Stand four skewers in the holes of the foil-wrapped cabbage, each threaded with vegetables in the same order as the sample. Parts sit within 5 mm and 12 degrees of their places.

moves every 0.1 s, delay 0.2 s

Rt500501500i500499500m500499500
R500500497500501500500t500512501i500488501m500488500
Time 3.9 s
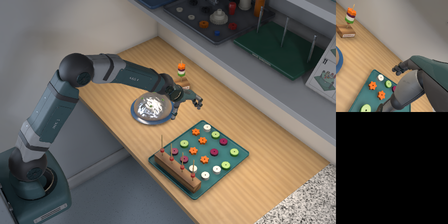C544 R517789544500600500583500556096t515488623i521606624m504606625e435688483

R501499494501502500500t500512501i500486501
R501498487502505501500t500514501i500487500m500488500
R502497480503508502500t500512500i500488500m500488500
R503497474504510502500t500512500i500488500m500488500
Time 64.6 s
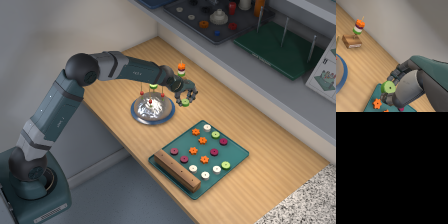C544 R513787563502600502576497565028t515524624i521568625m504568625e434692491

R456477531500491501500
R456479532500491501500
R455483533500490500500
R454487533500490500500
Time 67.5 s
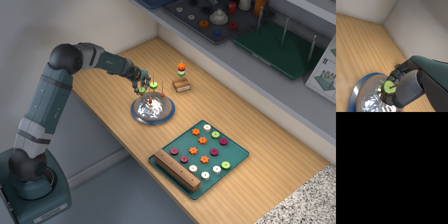C544 R471802593501600501552498586029t515524624i521568625m504568625e423696506

R500501500t500497500i500504500m500504500
hold
Rt500499500i500503500
hold
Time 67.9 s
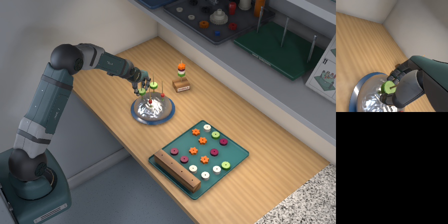C544 R471803593501600502552498586033t515522624i521570626m504571625e423696506

R500498499
R500492499
R500482500
R500467500
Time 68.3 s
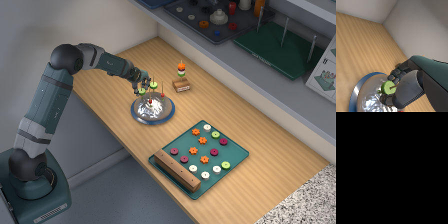C544 R471802592501600501552498586036t515522624i521572626m504572625e422695506

R501456497500501500500
R506457490500502500500
R511466481500504500500
R519480469500507501500
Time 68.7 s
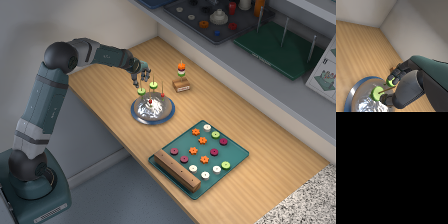C544 R472786591501600502553498585036t515522624i521572626m504572625e419689499

R525491459500509501500
R529497453500511501500
R531500452501511501500
R531503451501512501500
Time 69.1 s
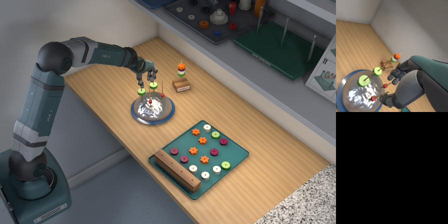C544 R481780575500600502563498578036t515522624i521572626m504572625e419683490

R531506451500512501500
R530510451500511501500
R530514452500511500500
R530519453501512500500
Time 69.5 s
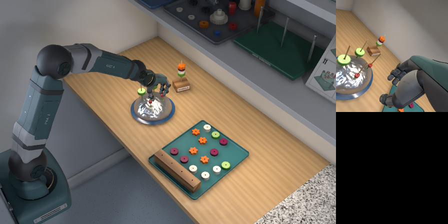C544 R493783555500600504575498566036t515522624i521572626m504572625e421680482

R529523454501512500500
R527527455500511501500
R526530457500511501500
R526532458501511500500
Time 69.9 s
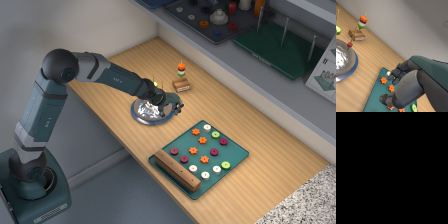C544 R504792537499600505585498552036t515522624i521572626m504572625e427682479

R526533458501511500500
R525533458501511500500
R525533459500510500500
R524532460500510500500
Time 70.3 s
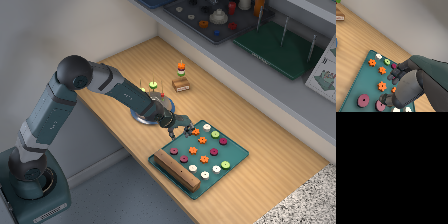C544 R514806520500600506593498537036t515522624i521572626m504572625e437687477

R523530462500509500500
R518523470500506499500
R511515480500504499500
R505507490
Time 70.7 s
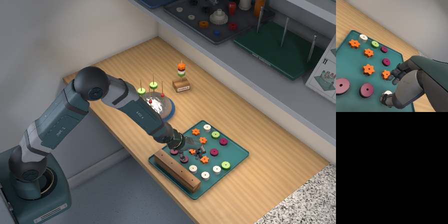C544 R523818506500600507597498526036t515522624i521572626m504572625e448695474

R502503496
hold
hold
hold
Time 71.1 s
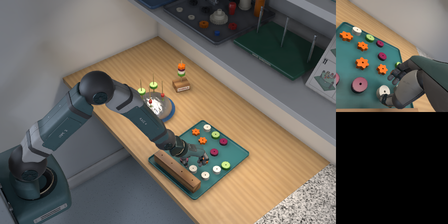C544 R524820503501600507597498524036t515522624i521572626m504572625e449696473

R500506501
R501512502
R501514501
R501513500
R500510500
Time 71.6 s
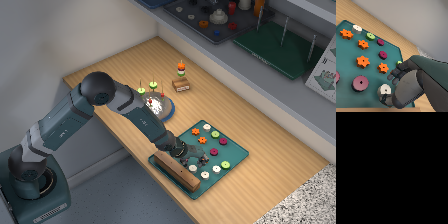C544 R525823503501600507597498524036t515522624i521572626m504572625e452699474

R500505500
R499502500
hold
hold
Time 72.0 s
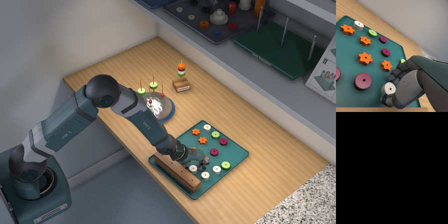C544 R525827503501600507597497524036t515522624i521572626m504572625e453700474

Rt500506500i500494500m500495500
hold
Rt500506500i500494500m500495500
Rt499500500i500494500m500499500
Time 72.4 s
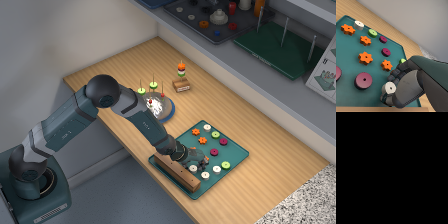C544 R525827503501600507597498524028t515526625i521568626m504569625e453700475

Rt500499500i500494500
Rt500504499i500498499m500498499
Rt501509498i499497498m500496499
Rt500507499m500497499
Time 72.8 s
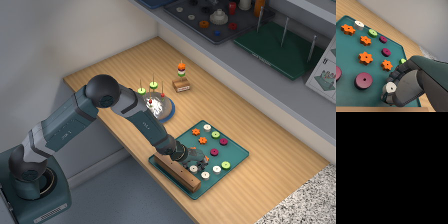C544 R525827503501600507597497524024t515526625i521562626m504568625e453700474

Rt500504499
Rt500505499i500498500m500497499
Rt500506499
Ri500497500
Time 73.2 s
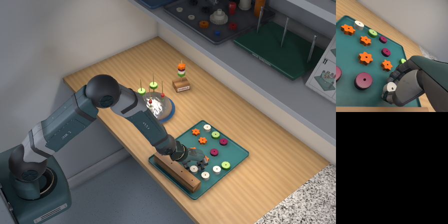C544 R525827503501600507597497524021t515528624i521563625m504567625e453700474

Ri500497499m501496499
R500496500t499504499i500498499m501497499
R500488500
R498480505500499500500t499503499i500499500
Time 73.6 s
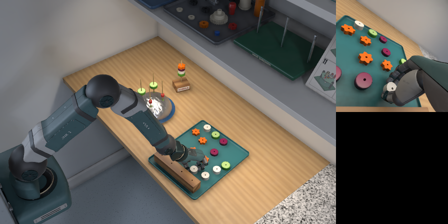C544 R525826503501600507597498524021t515529624i521562625m504567625e453700474

R494475514500497500500
R489473526500494501500
R485472538500492500500
R482472544500490500500
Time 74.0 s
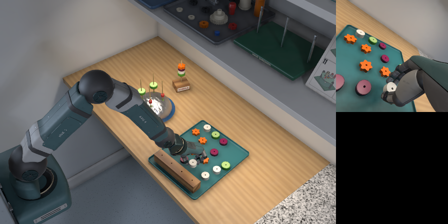C544 R522817509500600507596498528021t515528624i521562625m504567625e447694475

R480472547500490500500
R480471548500490500500
R480472548500490500500
R479472547500490501500
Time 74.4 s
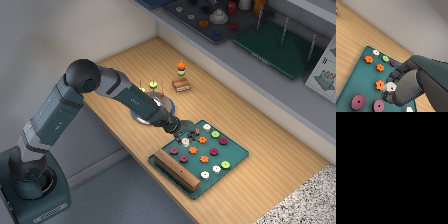C544 R515805528500600506591497542021t515528624i521562625m504567625e438689480

R479472547500491501500
R479472548501491500500
R480472548501491500500
R480472548500491500500
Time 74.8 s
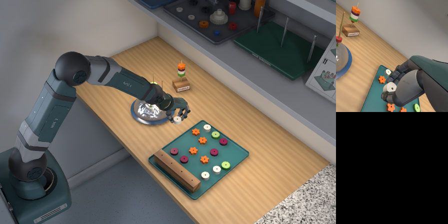C544 R507793547499600506584498554021t515528624i521562625m504567625e431686484

R479472547500491500500
R479474548500491500500
R479476549500491500500
R478479550500492500500
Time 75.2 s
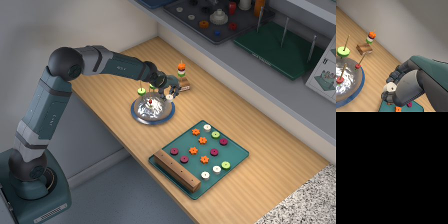C544 R499781567498600506576498565021t515528624i521562625m504567625e426685488

R477483551501492500500
R477487551501492500500
R478492551500492500500
R481495544500493500500
